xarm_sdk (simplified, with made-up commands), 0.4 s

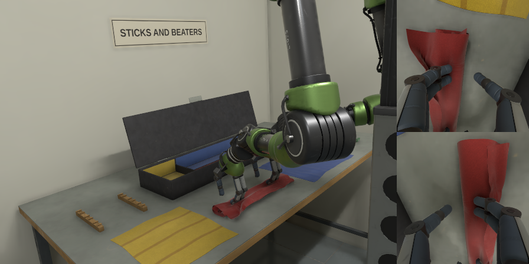R 374 -91 835, 19 0 -98, -98 0 -19, 40, tips 0 -29 145, 12 28 146, -12 28 146. L 374 110 835, 19 0 -98, 98 1 19, 40, tips 0 29 145, 12 -28 146, -12 -28 147. Base. Camera -289 822 1295, 72 -65 -24, -68 -73 -8
right.set_servo_cartesian([373.9, -90.8, 835.3, -169.3, 0.2, -89.9])
right.set_gripper_position(269)
right.move_thumb(0.0, -29.0, 145.2)
right.move_index(11.5, 28.2, 146.3)
right.move_middle(-11.5, 27.8, 146.4)
left.set_servo_cartesian([373.6, 109.8, 835.0, 169.2, -0.1, 90.4])
left.set_gripper_position(270)
left.move_thumb(0.0, 29.2, 145.4)
left.move_index(11.5, -28.0, 146.2)
left.move_middle(-11.5, -27.9, 146.6)
base.move(0.0, 0.0, 0.0)

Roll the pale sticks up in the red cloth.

right.set_servo_cartesian([394.0, -91.3, 835.4, -169.2, 0.2, -89.9])
right.move_thumb(0.0, -29.0, 145.3)
right.move_index(11.5, 28.2, 146.4)
right.move_middle(-11.5, 27.8, 146.5)
left.set_servo_cartesian([394.8, 109.8, 835.7, 169.1, -0.1, 90.3])
left.move_thumb(0.0, 29.0, 145.3)
left.move_index(11.5, -28.3, 146.3)
left.move_middle(-11.5, -28.0, 146.7)
base.move(-0.1, 0.0, 0.0)
